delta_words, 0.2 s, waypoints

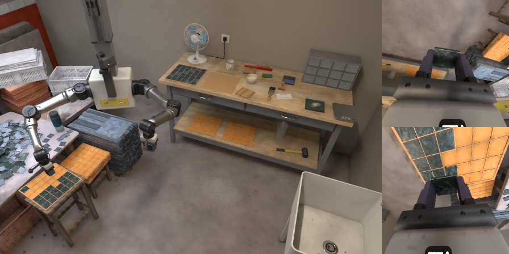R -1030 1511 1258, 0 100 1, -83 0 55, 47. L -263 1204 1198, 0 100 0, -96 0 27, 47. Base. Camera 2222, 0 65 76, 100 1 0

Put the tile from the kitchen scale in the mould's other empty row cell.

R left 10 down 97 away 7 tipnear 1 cw 3 close 5 L right 0 ccw 1 close 5 B500500500
